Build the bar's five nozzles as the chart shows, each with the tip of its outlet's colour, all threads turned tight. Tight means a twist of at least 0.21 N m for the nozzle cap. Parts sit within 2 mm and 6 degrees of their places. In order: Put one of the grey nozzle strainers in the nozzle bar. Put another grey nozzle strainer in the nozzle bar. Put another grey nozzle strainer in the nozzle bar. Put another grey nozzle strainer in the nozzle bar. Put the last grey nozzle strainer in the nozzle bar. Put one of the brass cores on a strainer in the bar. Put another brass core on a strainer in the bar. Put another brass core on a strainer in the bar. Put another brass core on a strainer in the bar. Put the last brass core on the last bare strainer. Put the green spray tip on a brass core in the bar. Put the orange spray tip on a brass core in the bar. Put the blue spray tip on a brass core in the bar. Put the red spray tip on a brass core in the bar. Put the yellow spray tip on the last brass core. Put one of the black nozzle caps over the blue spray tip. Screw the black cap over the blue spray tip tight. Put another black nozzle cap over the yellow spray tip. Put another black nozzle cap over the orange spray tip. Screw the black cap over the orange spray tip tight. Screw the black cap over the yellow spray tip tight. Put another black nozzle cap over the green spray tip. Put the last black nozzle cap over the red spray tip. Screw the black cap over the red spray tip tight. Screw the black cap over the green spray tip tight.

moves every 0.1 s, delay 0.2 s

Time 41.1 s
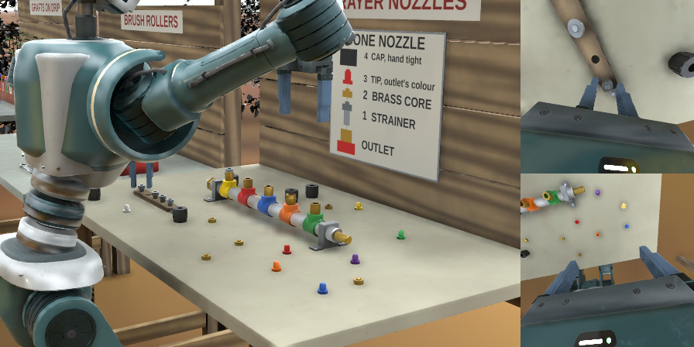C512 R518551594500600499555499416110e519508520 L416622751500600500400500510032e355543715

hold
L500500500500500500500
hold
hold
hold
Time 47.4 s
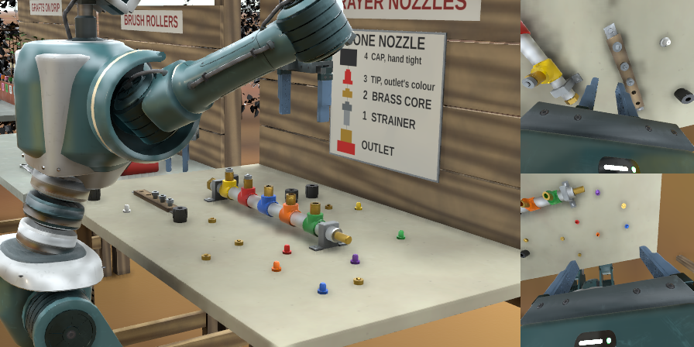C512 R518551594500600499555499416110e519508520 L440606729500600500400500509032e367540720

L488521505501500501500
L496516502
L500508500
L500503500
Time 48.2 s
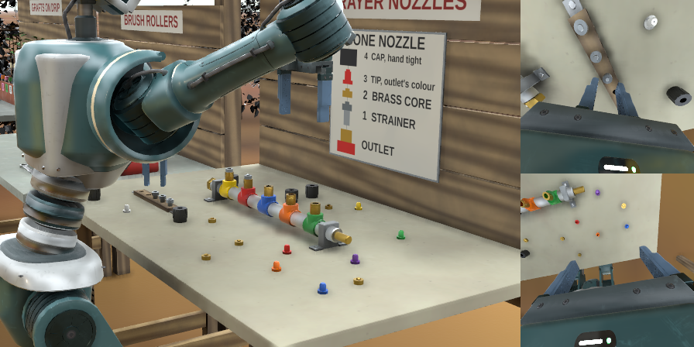C512 R518551594500600499555499416110e519508520 L428616733500600500400500509032e358542716

L500512498
L500511499
L500508500
L500505501
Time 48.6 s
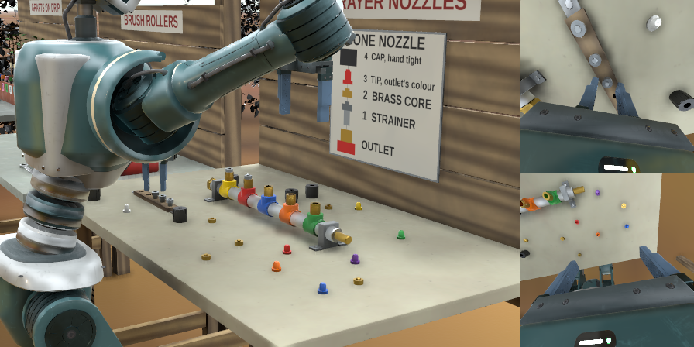C512 R518551594500600499555499416110e519508520 L428620732500600500400500509032e358543717

hold
hold
hold
L500500500500500500468
hold
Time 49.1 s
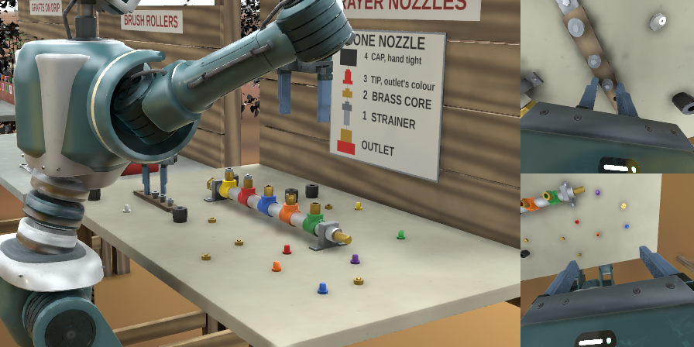C512 R518551594500600499555499416110e519508520 L428622732500600500400500509032e359543717

hold
hold
hold
L500499500
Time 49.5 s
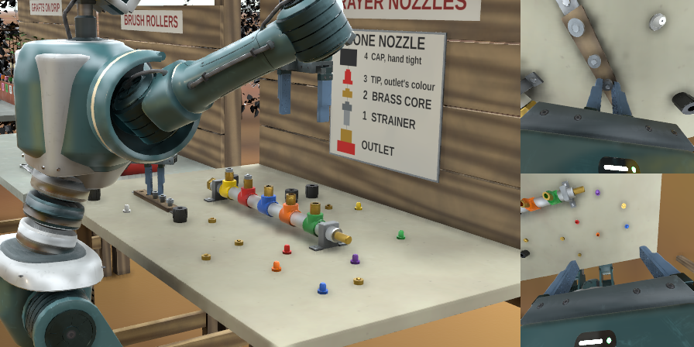C512 R518551594500600499555499416110e519508520 L428622732500600500400500509017e359543717

L500492499
L502483498
L511475494
L522472488
L535477481
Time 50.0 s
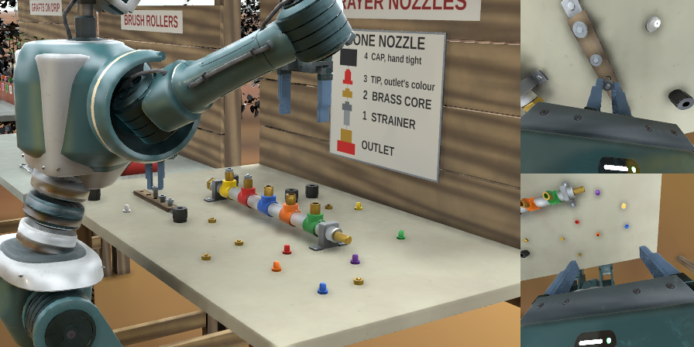C512 R518551594500600499555499416110e519508520 L428617732500600500400500509017e358543717

L544485476e538492513
L547488473e544491514
L547488473499500499500e546489510
L547489473e549490507
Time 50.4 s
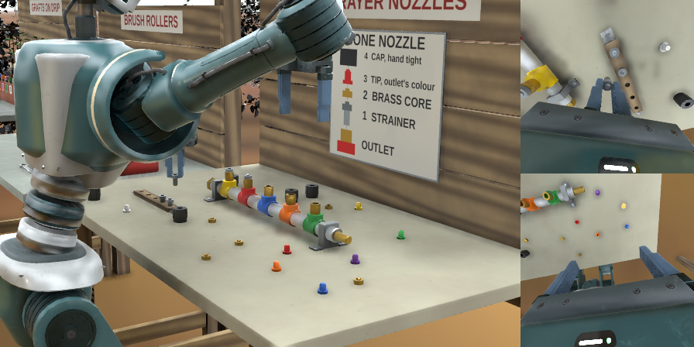C512 R518551594500600499555499416110e519508520 L444608724499600501400499509017e369540721

L547488474e549493504
L547487473e549495501
L546488473e550493497
L546489473e550492493
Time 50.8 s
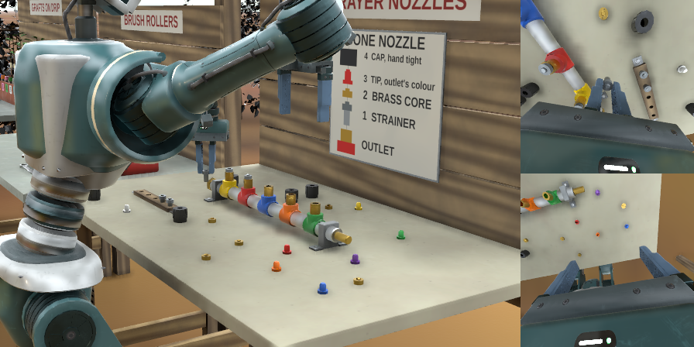C512 R518551594500600499555499416110e519508520 L465603713500600500400500509017e390536725

L547488473
L546488474
L543489475
L537492478
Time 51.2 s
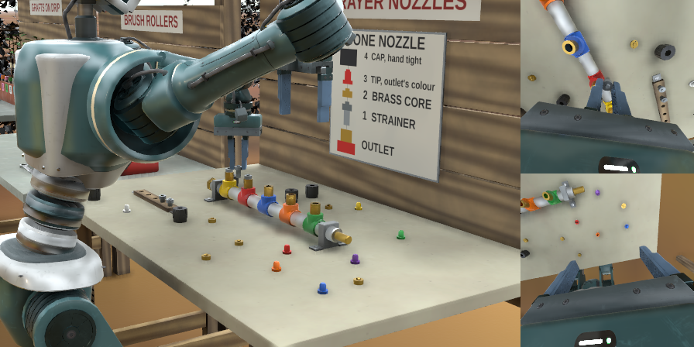C512 R518551594500600499555499416110e519508520 L486598702500600500400500509017e412533723

L531496482
L518503490
L507509496
hold
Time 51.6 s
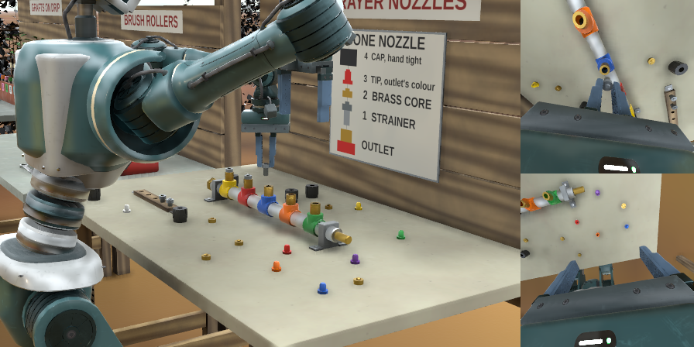C512 R518551594500600499555499416110e519508520 L501595694500600500400500509017e429532716

L500503500
hold
hold
L499504499499501500500
L499507497
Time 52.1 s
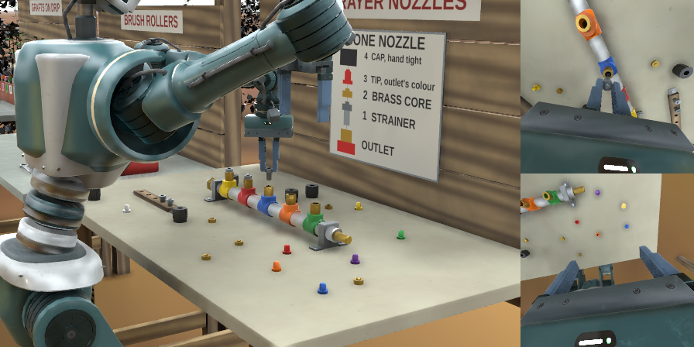C512 R518551594500600499555499416110e519508520 L502597693500600500400500509017e431534716

L500508497
L500507499
L500509500
L500512500
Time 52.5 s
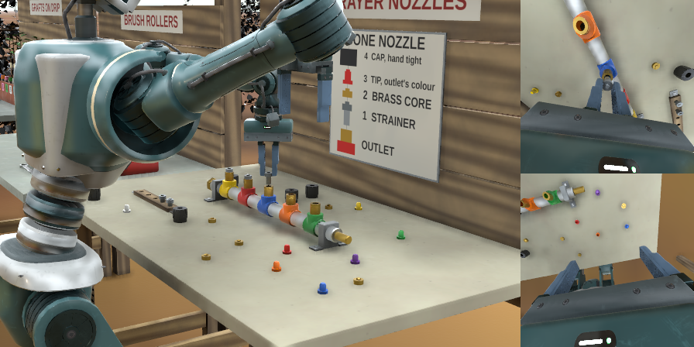C512 R518551594500600499555499416110e519508520 L502600692500600500401500510017e431535716

L500513500
L500511500
L500506500
L500502500
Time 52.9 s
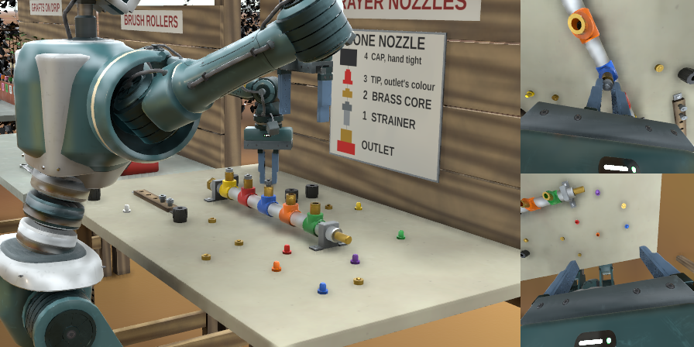C512 R518551594500600499555499416110e519508520 L502605692500600500401500510017e432537716

hold
hold
L500501500500500500515
L500500500
hold
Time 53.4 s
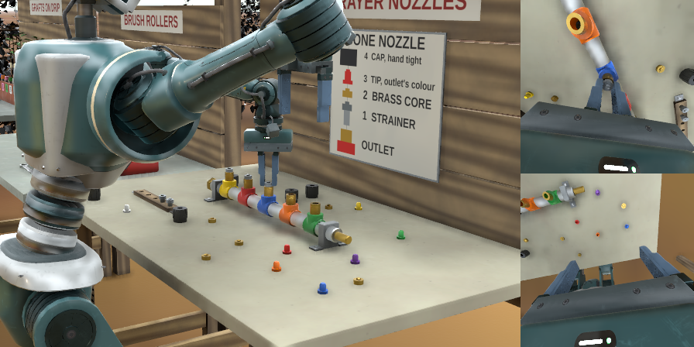C512 R518551594500600499555499416110e519508520 L502606692500600500401500510019e432538716

L500497500
L500491500
L497486502e498491501
L483489509e482490509
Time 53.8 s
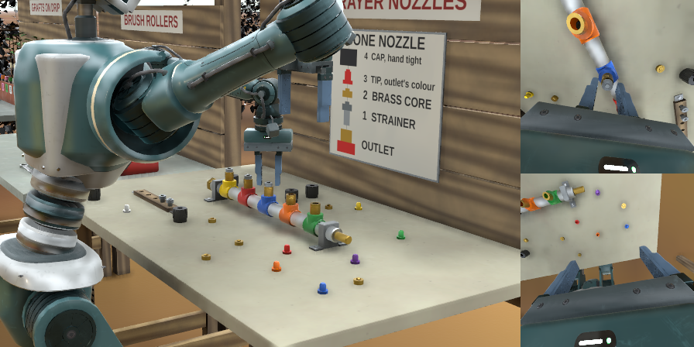C512 R518551594500600499555499416110e519508520 L502605692500600500401500510032e432538716

L467496517
L457503522
L454507524
L453509524
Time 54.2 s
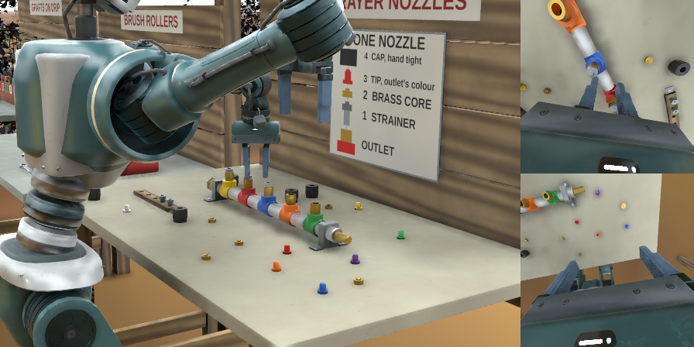C512 R518552594500600499555500416110e519508520 L492602697501600499401501510032e424535719

L452510523501500501500
L452510524
L452509524
L452509524
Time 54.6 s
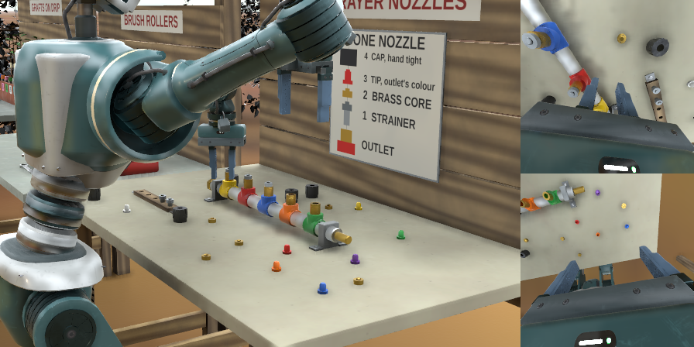C512 R518551594500600499555500416110e519508520 L471606706500600500401500510032e403537725

L452509524
L453509524
L455509522
L462510519
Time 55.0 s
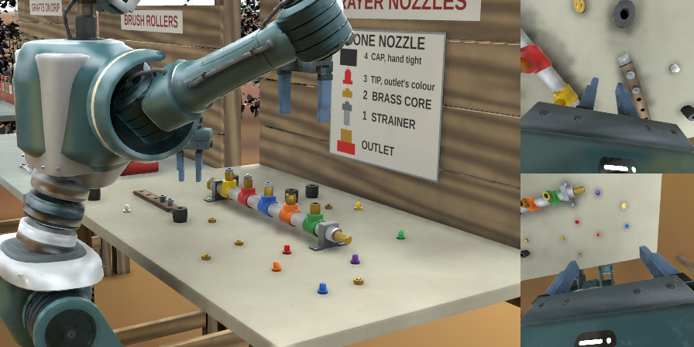C512 R518551594500600499555500416110e519508520 L450609716501600500401501510032e380540724

L470510515
L483511509
L493511503
L499507501
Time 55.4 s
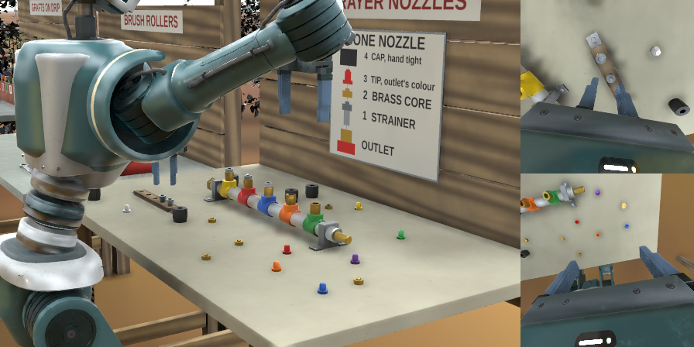C512 R518551594500600499555500416110e519508520 L434614723500600500401500510032e363542719

hold
hold
hold
L500505499
L500510499
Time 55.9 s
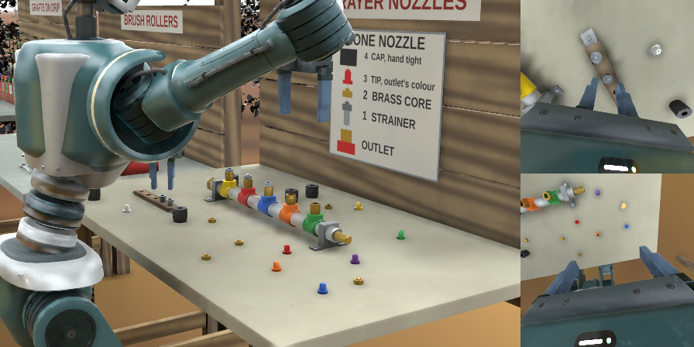C512 R518551594500600499555499416110e519508520 L434616723500600500401500510032e362542718

L499512499
L500511500
L500508500
L500505500
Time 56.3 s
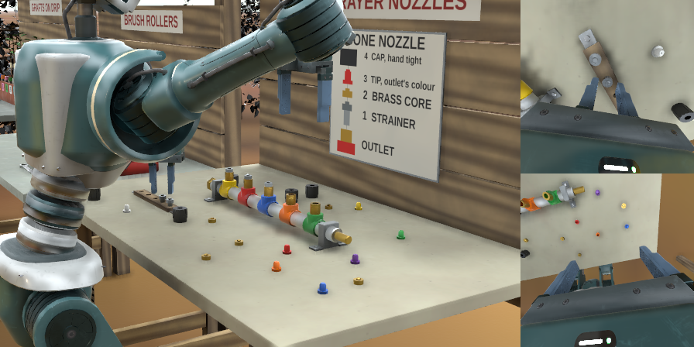C512 R518551594500600499555499416110e519508520 L434619723500600500401500510032e362543719

hold
hold
hold
L500500500500499500468
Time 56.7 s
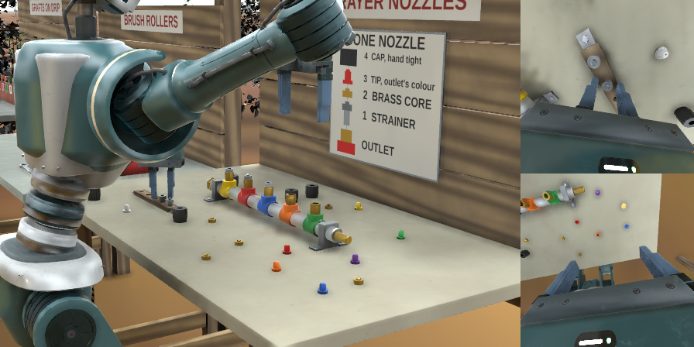C512 R518551594500600499555499416110e519508520 L434622723500600500401500510032e363543719

hold
hold
hold
hold
hold
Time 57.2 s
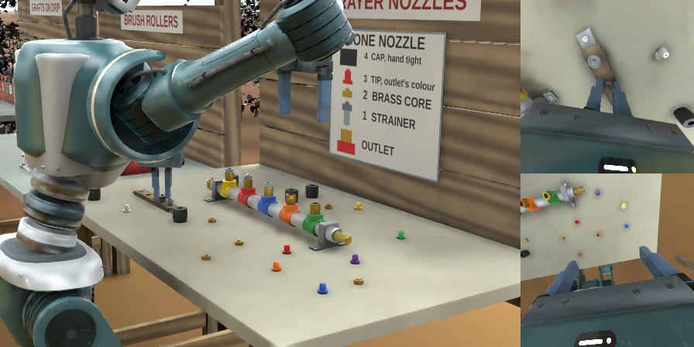C512 R518551594500600499555499416110e519508520 L434622723500600500400500509017e363543719

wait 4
L500495500
L500487500
L506479496
L516474490
Re500500499 L528476482e525492509
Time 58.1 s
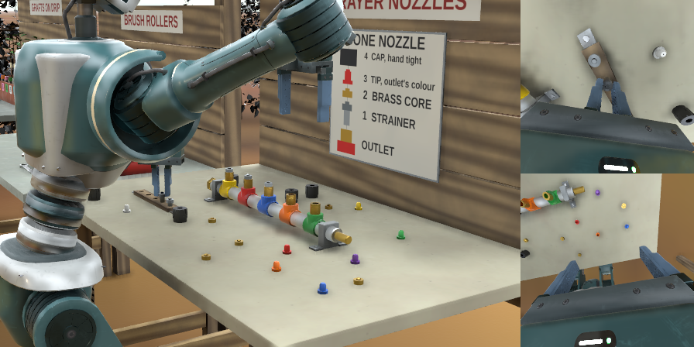C512 R518551594500600499555499416110e519508520 L434619723500600500400500509017e362543719

L538483475e538490512
L543487472e546492512
L545490470e551492509
L545490470
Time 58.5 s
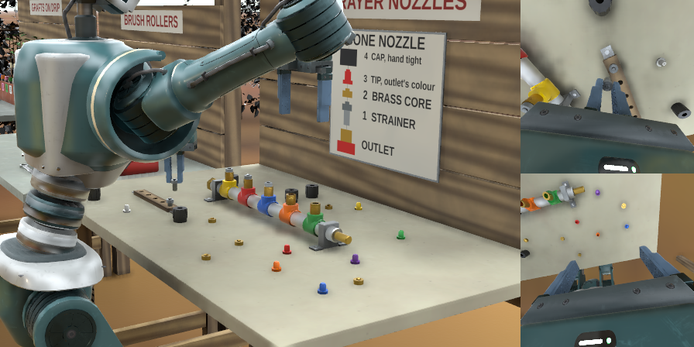C512 R518551594500600499555499416110e519508520 L445610716500600500400500509017e372540722

L545490470
L545490470
L545489470
L545489470e550493490
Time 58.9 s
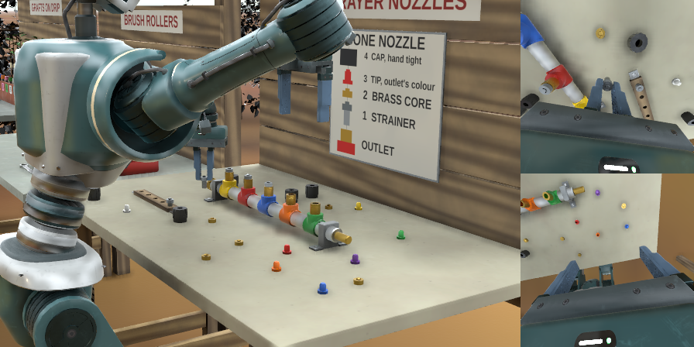C512 R518551594500600499555499416110e519508520 L465605704499600500400499509017e395537725

L544489471e549492486
L544489471e548492482
L545490470
L544490471
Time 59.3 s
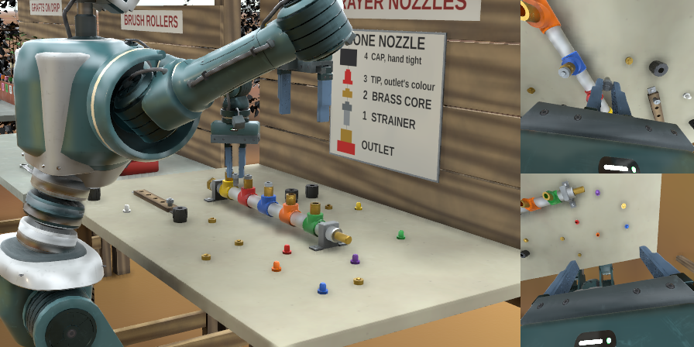C512 R518551594500600499555499416110e519508520 L484601692499600500400499509017e417534722

L543490471
L539491474499500499500
L532495478
L523501485
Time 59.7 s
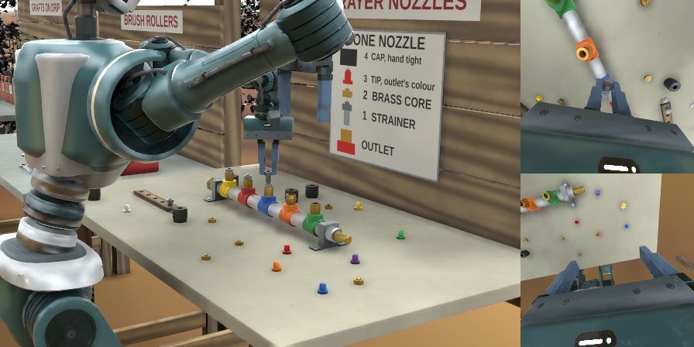C512 R518551594500600499555499416110e519508520 L504596680499600500400499509017e438532711

L512507493
L504509498
hold
hold
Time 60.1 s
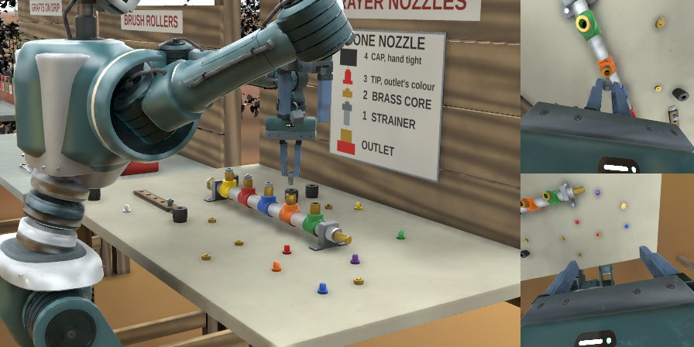C512 R518551594500600499555499416110e519508520 L515596673500600500400500509017e447533704

hold
L500503498
L499507497
L499508497
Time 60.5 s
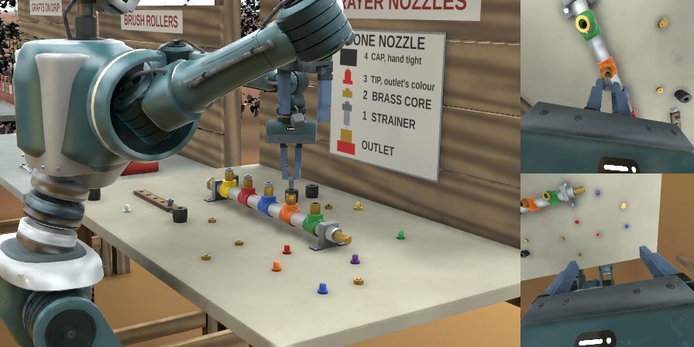C512 R518551594500600499555499416110e519508520 L515598673500600500400500509017e447534704

L500508499
L500509500
L500511500
L500512500
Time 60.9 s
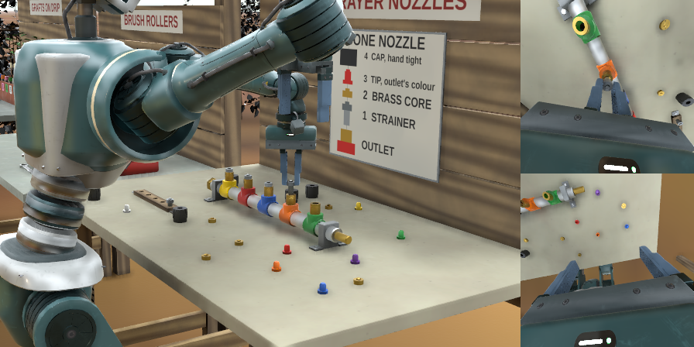C512 R518551594500600499555499416110e519508520 L515601672500600500400500509017e448535704

L500512500
L500507500
hold
hold
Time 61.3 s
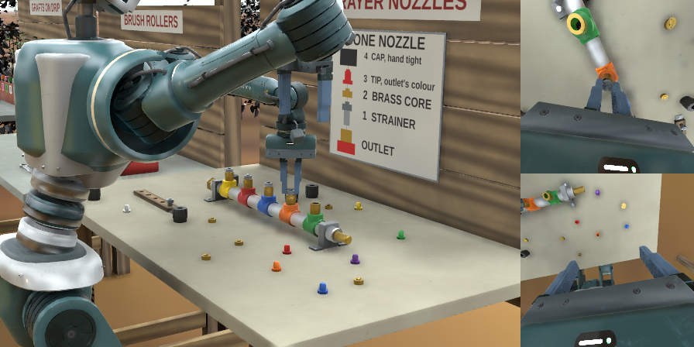C512 R518551594500600499555499416110e519508520 L515606672500600500400500509017e448538704

L500500500500501500515
hold
hold
L500498500
L500491500
